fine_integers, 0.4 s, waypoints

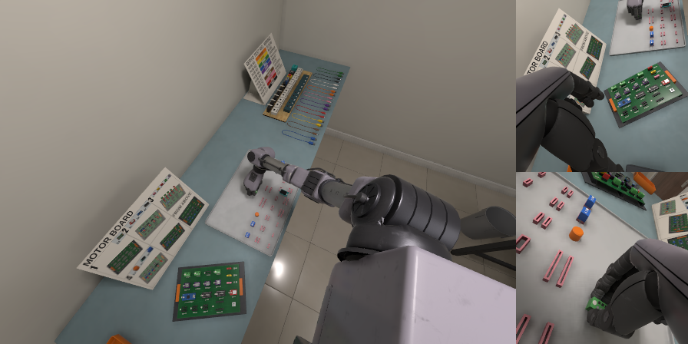R 380 -419 26, 0 0 -100, 16 99 0, 11, tips 15 32 125, 21 57 126, 5 58 125, -11 40 66, -27 38 59. L 346 280 370, -23 8 -97, -55 81 20, 96, tips 15 12 123, 26 -105 124, 5 -106 125, -16 -106 122, -40 -102 103. Base. Head -64 60. Camera 189 -60 936, 22 -45 -87, -90 -44 0
38047,-41906,2596,2470,31293,-31,1060,1500,3179,12450,2131,5714,12562,500,5763,12519,-1133,4022,6555,-2703,3752,5938,34610,27959,36973,8787,-27981,-2156,9600,1507,1200,12308,2592,-10546,12443,500,-10623,12529,-1612,-10635,12168,-3973,-10205,10317,0,0,0,-11178,10489

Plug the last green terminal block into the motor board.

38124,-41878,3439,2472,31290,-30,0,1751,5381,11596,2038,4619,12118,500,4843,12069,-1135,4023,6130,-2707,3752,5525,34607,27956,36977,8787,-27981,-2155,9600,1501,1196,12309,2592,-10541,12444,500,-10618,12530,-1612,-10634,12168,-3972,-10202,10319,-12,7,1,-11173,10489
